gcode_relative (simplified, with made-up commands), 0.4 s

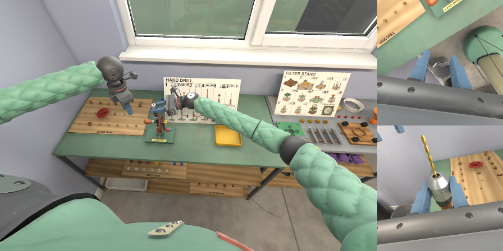R 676 356 263, -30 93 -20, 95 31 1, 32. L 568 424 346, 0 0 -100, -55 -83 0, 36. Base. Camera 137 27 896, 59 15 -79, 25 -97 0

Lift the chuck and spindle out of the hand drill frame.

T1 G91 G1 X-0.5 Y-0.7 Z39.1 A0.0 B0.0 C0.0 S0.0
